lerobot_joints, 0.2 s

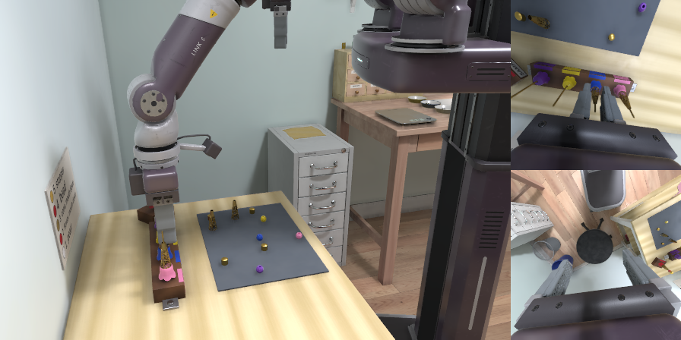R joints -11 7 5 134 0 34 11, 322 -138 330, 0 0 -100, 0 100 0, 94. L joints 24 53 47 42 0 39 -5, 493 382 76, 0 0 -100, -33 94 0, 21. Torso joints 832. Base. Camera 285 980 431, 9 -92 -37, -100 -9 -2
{"right_j1.pos": -11.0, "right_j2.pos": 6.7, "right_j3.pos": 5.4, "right_j4.pos": 134.3, "right_j5.pos": 0.0, "right_j6.pos": 33.6, "right_j7.pos": 11.0, "right_grip.pos": 100, "left_j1.pos": 24.1, "left_j2.pos": 52.6, "left_j3.pos": 47.1, "left_j4.pos": 41.6, "left_j5.pos": 0.2, "left_j6.pos": 38.7, "left_j7.pos": -4.7, "left_grip.pos": 22, "t1.pos": 831.8, "forward.pos": 0.0, "left.pos": 0.0, "turn_left.pos": 0.0}

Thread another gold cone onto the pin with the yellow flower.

{"right_j1.pos": -10.9, "right_j2.pos": 6.8, "right_j3.pos": 5.5, "right_j4.pos": 134.3, "right_j5.pos": 0.0, "right_j6.pos": 33.4, "right_j7.pos": 10.9, "right_grip.pos": 100, "left_j1.pos": 23.8, "left_j2.pos": 46.4, "left_j3.pos": 52.6, "left_j4.pos": 46.0, "left_j5.pos": 0.2, "left_j6.pos": 35.1, "left_j7.pos": -4.4, "left_grip.pos": 22, "t1.pos": 832.5, "forward.pos": -0.2, "left.pos": 0.1, "turn_left.pos": 0.0}
